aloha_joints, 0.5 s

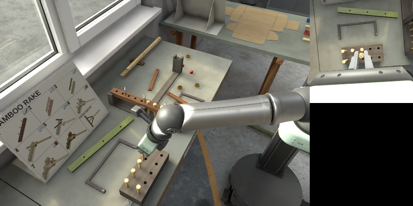R joints 18 60 -54 56 31 61 34, 555 -527 193, 0 -42 -91, -100 0 0, 14. Torso joints 476. Camera 932 -272 878, -61 -34 -72, -48 88 0
[0.313, 1.045, -0.944, 0.971, 0.545, 1.065, 0.594, 0.13, 0.476]

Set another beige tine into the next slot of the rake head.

[0.456, 0.981, -0.920, 1.094, 0.581, 0.968, 0.373, 0.00, 0.475]
